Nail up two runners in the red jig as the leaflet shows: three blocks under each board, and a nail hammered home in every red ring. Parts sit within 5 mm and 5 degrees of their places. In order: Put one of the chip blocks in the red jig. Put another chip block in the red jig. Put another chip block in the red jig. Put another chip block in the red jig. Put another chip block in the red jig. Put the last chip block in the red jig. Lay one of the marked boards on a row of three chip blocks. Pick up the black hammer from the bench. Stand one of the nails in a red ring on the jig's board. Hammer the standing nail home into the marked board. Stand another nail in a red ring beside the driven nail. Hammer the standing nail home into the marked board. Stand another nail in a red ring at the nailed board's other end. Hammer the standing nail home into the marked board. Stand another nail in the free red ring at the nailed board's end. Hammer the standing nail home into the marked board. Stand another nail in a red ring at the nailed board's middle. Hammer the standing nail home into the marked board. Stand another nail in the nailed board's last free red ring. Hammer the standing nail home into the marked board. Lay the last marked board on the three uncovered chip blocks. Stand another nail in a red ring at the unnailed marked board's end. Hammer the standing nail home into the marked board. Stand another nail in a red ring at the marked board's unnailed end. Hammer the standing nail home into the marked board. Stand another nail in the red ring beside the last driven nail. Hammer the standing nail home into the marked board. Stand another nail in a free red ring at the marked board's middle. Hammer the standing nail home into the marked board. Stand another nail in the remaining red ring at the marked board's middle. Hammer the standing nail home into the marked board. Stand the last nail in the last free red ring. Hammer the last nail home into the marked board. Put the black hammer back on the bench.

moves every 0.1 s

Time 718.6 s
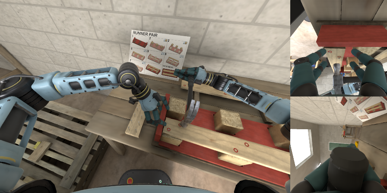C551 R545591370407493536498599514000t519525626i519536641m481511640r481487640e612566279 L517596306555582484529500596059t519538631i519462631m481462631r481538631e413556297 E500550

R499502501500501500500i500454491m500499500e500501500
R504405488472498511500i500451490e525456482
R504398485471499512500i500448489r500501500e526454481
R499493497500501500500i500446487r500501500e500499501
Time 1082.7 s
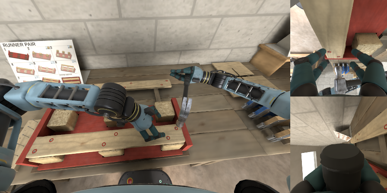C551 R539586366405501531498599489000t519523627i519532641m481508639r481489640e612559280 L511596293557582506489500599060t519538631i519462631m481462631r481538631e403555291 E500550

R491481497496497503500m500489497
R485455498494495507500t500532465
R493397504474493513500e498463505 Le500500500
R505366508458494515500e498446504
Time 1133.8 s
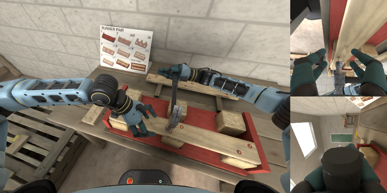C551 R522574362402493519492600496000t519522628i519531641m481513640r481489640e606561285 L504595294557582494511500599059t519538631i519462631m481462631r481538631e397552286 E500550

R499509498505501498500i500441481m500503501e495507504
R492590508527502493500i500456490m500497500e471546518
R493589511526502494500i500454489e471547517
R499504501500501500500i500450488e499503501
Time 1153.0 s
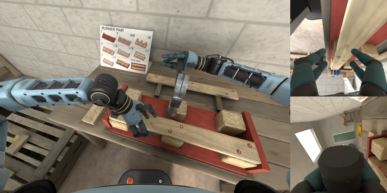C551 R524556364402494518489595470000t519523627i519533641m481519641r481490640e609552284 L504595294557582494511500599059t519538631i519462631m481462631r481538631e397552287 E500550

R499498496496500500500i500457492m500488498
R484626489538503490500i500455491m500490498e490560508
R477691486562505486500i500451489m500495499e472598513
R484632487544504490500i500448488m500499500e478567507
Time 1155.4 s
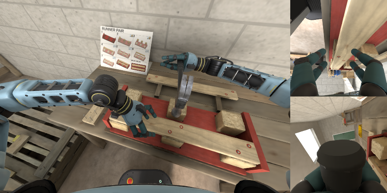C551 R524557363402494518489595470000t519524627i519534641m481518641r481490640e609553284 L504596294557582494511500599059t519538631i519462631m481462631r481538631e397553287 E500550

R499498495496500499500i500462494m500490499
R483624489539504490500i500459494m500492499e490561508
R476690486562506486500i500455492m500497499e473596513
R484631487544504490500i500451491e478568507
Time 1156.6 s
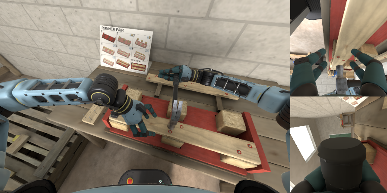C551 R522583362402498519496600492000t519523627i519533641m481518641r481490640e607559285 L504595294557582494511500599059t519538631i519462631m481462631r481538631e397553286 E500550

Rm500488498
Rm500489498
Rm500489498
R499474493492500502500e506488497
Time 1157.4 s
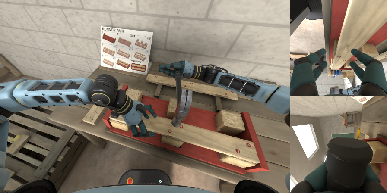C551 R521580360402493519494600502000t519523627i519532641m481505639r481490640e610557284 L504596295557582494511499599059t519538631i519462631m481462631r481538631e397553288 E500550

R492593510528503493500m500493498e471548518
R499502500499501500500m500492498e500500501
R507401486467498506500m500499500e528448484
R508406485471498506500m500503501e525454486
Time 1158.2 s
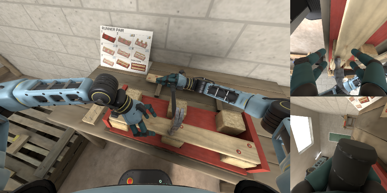C551 R520595361402493519496599516000t519525626i519536641m481509640r481489640e603568286 L504596295557582494511500599059t519538631i519462631m481462631r481538631e397553286 E500550

R506401487468498506500i500455492m500502500e528448484
R507405485472499506500i500452491e527452484
R499507498504501499500i500449490m500497499e495506504
R493590509526503493500i500461494m500493499e471547518
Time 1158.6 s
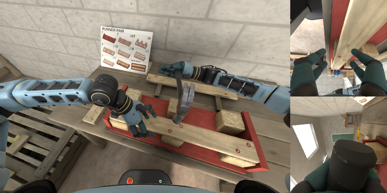C551 R521574360402493520492600496000t519524626i519535641m481513640r481490640e610558284 L504595295557582494511499599059t519538631i519462631m481462631r481538631e397553288 E500550

R493589511526502493500i500459494e471546518
R499503501500501499500i500455492e499501502
R506401487469498506500i500452492e528448484
R506406486472499506500i500448489e526452485
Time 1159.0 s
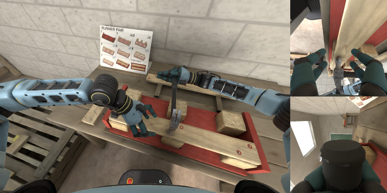C551 R521577360402493519493600499000t519524627i519534641m481519641r481490640e607562284 L504595294557582494511500599059t519538631i519462631m481462631r481538631e397553286 E500550

R499508498504501499500i500446488m500501500e495507504
R493589509526502493500i500460494m500495499e470549518
R493589511526502494500i500457492m500496499e470547518
R499504501500501500500i500454491e499502501
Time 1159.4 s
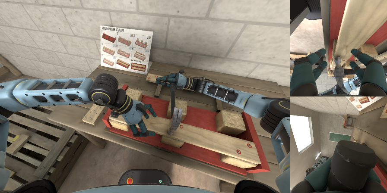C551 R520596362402493519496599516000t519525626i519536641m481512640r481489640e603568286 L504596295557582494511500599059t519538631i519462631m481462631r481538631e397553286 E500550

R506402487468498506500i500450490e528450484
R506405484471499506500i500447488m500499500e527452485
R499508497505501498500i500446487e495507504
R493590509526502493500i500458493m500493499e469547520
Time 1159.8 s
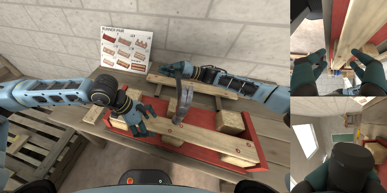C551 R521580361402494520494600502000t519524626i519534641m481512640r481490640e610558285 L504595295557582494511499599059t519538631i519462631m481462631r481538631e397553288 E500550

R493589512526502493500i500456492e470547518
R499504501500501500500i500453491e499501502
R507402487468499506500i500450490e529448484
R506406485471499506500i500447488e526452486
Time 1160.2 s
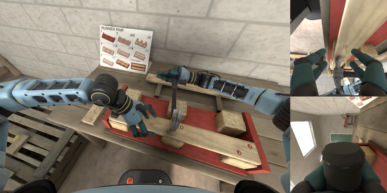C551 R521584361402494519494600504000t519524626i519535641m481512640r481489640e607562284 L504595294557582494511500599059t519538631i519462631m481462631r481538631e397553286 E500550

R498508498505501499500i500445486e494507505
R492589509527502493500i500459493m500496500e469549519
R493589511526502493500i500456492m500497500e470548518
R500504501499501500500i500453491e499502502
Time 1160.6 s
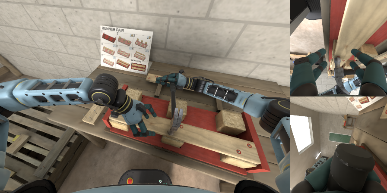C551 R520596362402493519496599516000t519525626i519536641m481512640r481489640e603568286 L504596295557582494511500599059t519538631i519462631m481462631r481538631e397553286 E500550

R507403487468499506500i500450490e529448484
R506406485472499506500i500446488m500500499e526454486
R499507497505501499500i500444486m500501500e495507504
R493590509526502493500i500458493m500495499e469548519
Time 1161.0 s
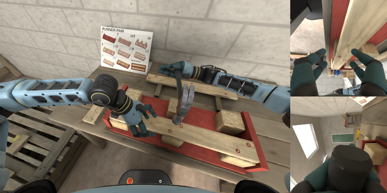C551 R521580362402493520494600503000t519524626i519534641m481514640r481490640e609558285 L504595295557582494511499599059t519538631i519462631m481462631r481538631e397553288 E500550

R493589512525502494500i500455492m500497499e469547519
R499504502500500500500i500452490m500496499e498501502
R506403487469498506500i500449489e529450483
R506407485472499505500i500447487e527454485
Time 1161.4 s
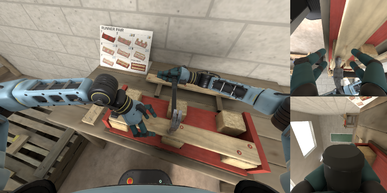C551 R521578360402493519493600498000t519523627i519534641m481517640r481490640e606562285 L504595294557582494511500599059t519538631i519462631m481462631r481538631e397553286 E500550

R499508498505502498500i500445486m500498500e496507503
R493589509526503493500i500458493m500492499e470548518
R493588511526502494500i500456491m500497500e469547518
R499503501500500500500i500453490e498503502
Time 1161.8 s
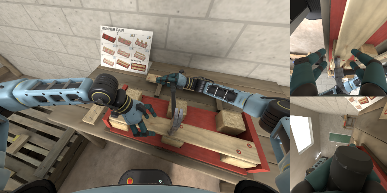C551 R520596363402493519496599516000t519525626i519535641m481510640r481489640e602568287 L504596295557582494511500599059t519538631i519462631m481462631r481538631e397553286 E500550

R506403487468498506500i500449489e528450485
R506406485472499506500i500447488e528453484
R499508498505501499500i500444486m500501500e494507505
R493590509526503493500i500459493m500495499e469547520
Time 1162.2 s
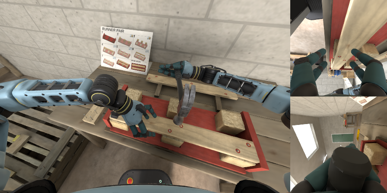C551 R521580362402493519494600502000t519524626i519534641m481513640r481490640e609558286 L504595295557582494511499599059t519538631i519462631m481462631r481538631e397553288 E500550

R493590512525502493500i500455491m500498499e469546519
R498530502503501497500i500453491m500497499e492512505
R505473491479500499500i500448489e515477494
R508455486471500500500i500447488e522466489
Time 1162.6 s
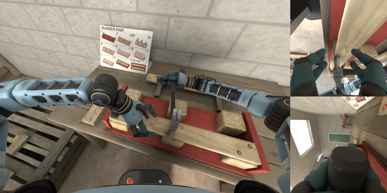C551 R521590361402497519497600501000t519524626i519535641m481511639r481489640e604565286 L504595294557582494511500599059t519538631i519462631m481462631r481538631e397553286 E500550

R506465491479500500500i500444486e513476494
R502486497i500442484m500498500e503490500
Ri500440483m500492499e499497502
Ri500440482
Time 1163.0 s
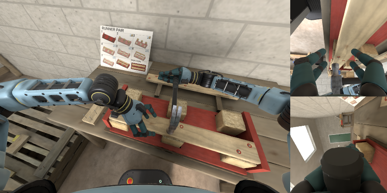C551 R522585360402499519497600491000t519524627i519534641m481517641r481490640e608560284 L504595295557582494511500599059t519538631i519462631m481462631r481538631e397553286 E500550

hold
R500487499496500501500i500440481m500490498
R500469504495500503500i500440482m500489498e499489503
R505425510482499506500i500440481m500488498e502468502
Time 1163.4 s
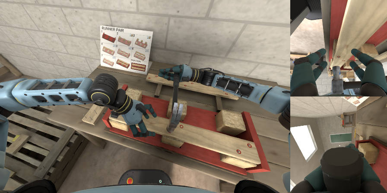C551 R522579362402496519494599492000t519523627i519533641m481515640r481490640e608559285 L504595294557582494511500599059t519538631i519462631m481462631r481538631e397553287 E500550

R512368514459497510500m500488498e501438500
R510395508464497508500e501451499
R497506496498500499500
R484628488537504490500m500490498e489561509
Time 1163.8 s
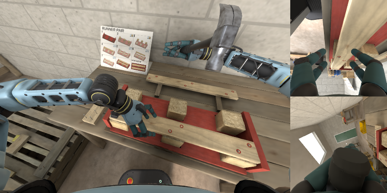C551 R524559364402495518490595472000t519523627i519533641m481505639r481490640e609546285 L504595295557582494511499599059t519538631i519462631m481462631r481538631e398553288 E500550

R477694485560506485500m500499500e472597513
R484635488543505490500m500504501e477569507
R499500496498501500500m500502500e502499499
R514374504458497507500m500503500e522434493 Le500501501
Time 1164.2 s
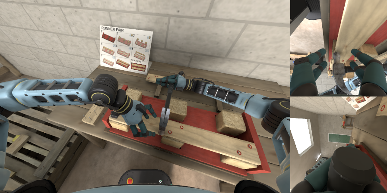C551 R521590362402495520495600505000t519523627i519533641m481510640r481488640e603567286 L504596294557582494511500599059t519538631i519462631m481462631r481538631e397552286 E500550

R522310509438495512500m500502500e520405491
R515367504454496509500i500450487m500496500e508437495
R499499496496500500500i500459492m500493499
R484627490538503491500i500456491m500495499e489561508
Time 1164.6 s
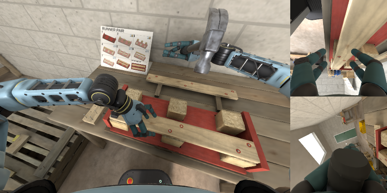C551 R524559364402496518490595471000t519524626i519534641m481514640r481490640e610546285 L504595295557582494511499599059t519538631i519462631m481462631r481538631e398552288 E500550

R477692486562505486500i500453490m500494499e472598512
R484633487544504490500i500449488m500497500e477568507
R499500495499502499500i500446487m500498500e502500500
R513374505459499507500i500445486e523434492 Le500500501
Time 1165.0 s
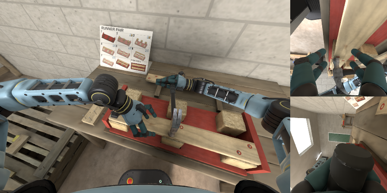C551 R520590361402495518496600504000t519524626i519534641m481511640r481488640e603567286 L504596294557582494511500599059t519538631i519462631m481462631r481538631e397552286 E500550

R521309510439497512500i500442483e521406490
R515366505455497510500i500454490e509435493
R500499496496500499500i500464494m500489498
R485627490538504490500i500462494m500491498e490560508
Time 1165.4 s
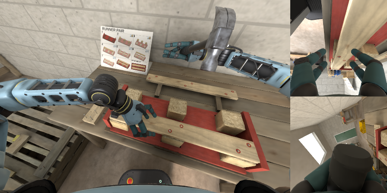C551 R524560364402496518490595471000t519525626i519536641m481511640r481490640e610546285 L504595295557582494511499599059t519538631i519462631m481462631r481538631e397552288 E500550

R476692486562506486500i500456492m500496499e472598513
R483633487545504490500i500453492m500501500e477570507
R499498495499501500500i500450490m500499500e502501498
R514373505459497508500i500448489e523432492
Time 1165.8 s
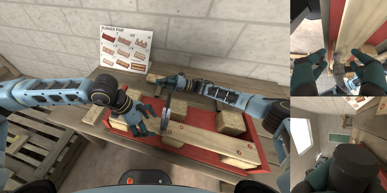C551 R520590361402495520496600504000t519525626i519536641m481511640r481489640e604568286 L504596294557582494511500599059t519538631i519462631m481462631r481538631e397552286 E500550

R523309510438495513500i500444487e520405491
R516366505454496510500i500453491e509435493
R499498496496500499500i500460494m500489499
R484626489539504490500i500458493m500491499e490560508
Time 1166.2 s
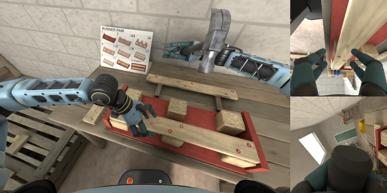C551 R524560364402496518490595471000t519525626i519536641m481511640r481490640e610546285 L504595295557582494511499599059t519538631i519462631m481462631r481538631e397552288 E500550

R477691486562505486500i500453491m500497499e472599512
R484633487544504490500i500450490e477571507
R499499495499501500500i500448489m500498499e503500497
R513373504459498507500i500445487m500500499e523432493
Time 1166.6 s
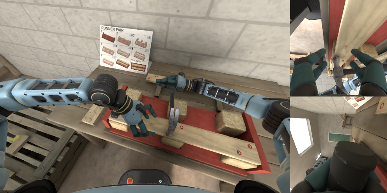C551 R520591360402495519496600504000t519525626i519535641m481509640r481488640e604568285 L504596294557582494511500599059t519538631i519462631m481462631r481538631e397552286 E500550

R522308509439496512500i500443485m500501500e521405490 Le500504500
R515366505455497510500i500451489m500498500e509437494
R499499496496500499500i500460493m500490499e500499500 Le501504499
R484626490539504490500i500457492m500493499e489561509
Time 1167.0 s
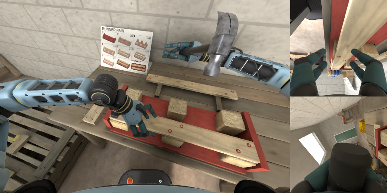C551 R524560363402496518490595471000t519525626i519535641m481511640r481490640e610546284 L504595295557582494511499599059t519538631i519462631m481462631r481538631e397553288 E500550

R477691486562506486500i500454491e472597513
R484632487544505490500i500449489m500499500e478569507
R499498495499501500500i500447488m500499500e503500497
R514373505459497508500i500445487e522434493
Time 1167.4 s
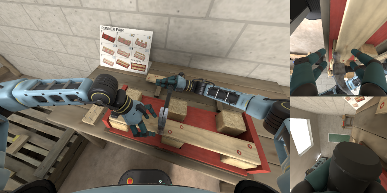C551 R520591360402495520496600504000t519524626i519535641m481512640r481488640e604568285 L504596294557582494511500599059t519538631i519462631m481462631r481538631e397552286 E500550

R522309510439495513500i500442485e520407491
R515365505454496510500i500455491e509434493
R499498496496500499500i500462494
R484625489538504490500i500459493m500490498e490559508
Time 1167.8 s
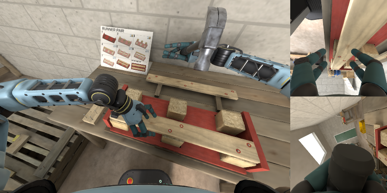C551 R524560363402496519490595471000t519525626i519535641m481512640r481489640e610546284 L504595295557582494511499599059t519538631i519462631m481462631r481538631e398553288 E500550

R477691486562505486500i500455492m500495499e472598512
R484632486545504490500i500451491m500499500e477569508
R499498496499501500500i500449489e502500498
R509419503472499503500i500446488e518455495
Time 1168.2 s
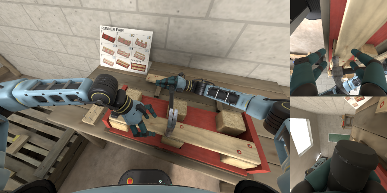C551 R520591360402495520496600504000t519525626i519536641m481511640r481488640e604568285 L504596294557582494511500599059t519538631i519462631m481462631r481538631e397552286 E500550

R511437507475499502500i500443486e510463500
R506488505486500499500i500442484m500499500e499488504
R503510505i500440483m500496499e494499507
Ri500440482e497501503
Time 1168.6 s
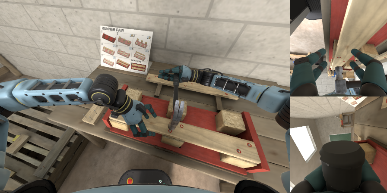C551 R523584363402498519496600491000t519524627i519534641m481519641r481490640e607559285 L504596295557582494511500599059t519538631i519462631m481462631r481538631e397553286 E500550

R499499499497500499500m500492499
R499498497i500440481m500488498
Rm500487498
Ri500440481m500486497
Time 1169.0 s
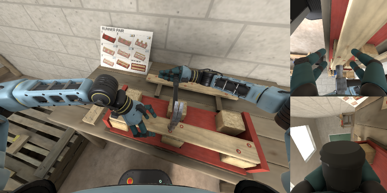C551 R523584363402498519497600492000t519523627i519533641m481515640r481490640e607560286 L504596294557582494511500599059t519538631i519462631m481462631r481538631e397553287 E500550

R499490498496500500500m500489498
R499476495495500502500m500490498e504491499
R504433497482499506500i500441481m500491498e509470495
R512373504459497510500i500440481m500490498e506443496
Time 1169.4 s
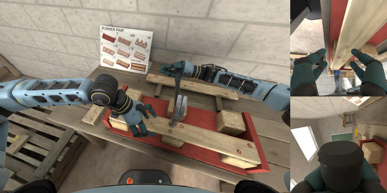C551 R523571362402496519493599485000t519523627i519532641m481514640r481490640e608557284 L504595294557582494511500599059t519538631i519462631m481462631r481538631e397553286 E500550

R510397504464497508500i500441481e503451497
R497506496498500499500i500440481
R483627488537503490500i500441481m500491498e488559510
R477692485561505485500i500440481m500501500e472596513
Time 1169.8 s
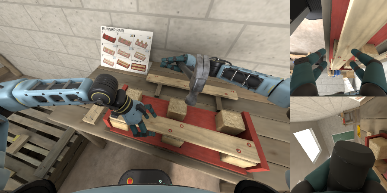C551 R524568363402496518492598480000t519523627i519533641m481504638r481489640e609553285 L504595295557582494511499599059t519538631i519462631m481462631r481538631e397553287 E500550

R484634487544505489500i500441481e478569507
R499499496498501500500i500445484m500503501e502500498
R514374505458497508500i500443483e522433493
R523309511439495512500i500440481e519406492
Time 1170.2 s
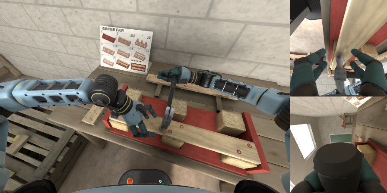C551 R523576362402495519493599489000t519522627i519532641m481522641r481489640e607561285 L504596294557582494511500599059t519538631i519462631m481462631r481538631e397553286 E500550

R516366505455496509500i500454489m500495499e509437494
R499498496497500499500i500464494m500493499
R484625489538503491500i500461493m500493499e490559507
R477691486562505486500i500456492m500495499e471596514
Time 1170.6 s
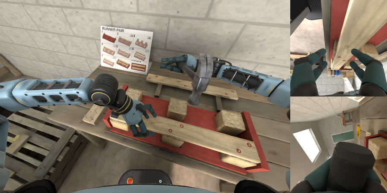C551 R522577362402496518494599489000t519525626i519535641m481512640r481490640e609553285 L504595295557582494511500599059t519538631i519462631m481462631r481538631e397553287 E500550

R484632487544504490500i500453491m500497499e477567508
R499499495499502499500i500450489e502499500
R513374505459498507500i500448488m500499500e523433492
R522309510440497513500i500444486e520406491
